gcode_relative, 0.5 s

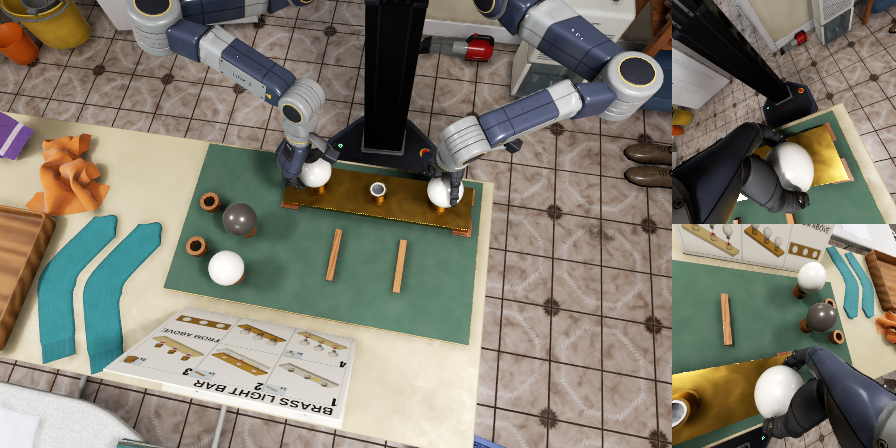R 408 -147 994, -29 31 -90, 62 -66 -43, 74, tips 16 3 125, 24 92 125, 6 92 125, -10 43 56, -22 41 51. L 420 158 993, 41 9 -91, 88 20 42, 73, tips 22 -3 125, 23 -92 126, 5 -91 125, -10 -43 56, -22 -41 51. Base. Camera 841 16 1895, -32 -10 -94, -13 99 -6

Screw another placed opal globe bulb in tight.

T1 G91 G1 X-0.4 Y-0.2 Z0.2 A0.0 B-0.3 C-31.7 S59.0
T2 G91 G1 X0.7 Y0.0 Z-0.2 A-0.2 B-0.1 C-5.4 S57.6
T2 M100 (thumb) -6.6 0.2 -0.5
T2 M100 (index) -0.1 -0.6 -0.6
T2 M100 (middle) 1.1 0.4 0.1
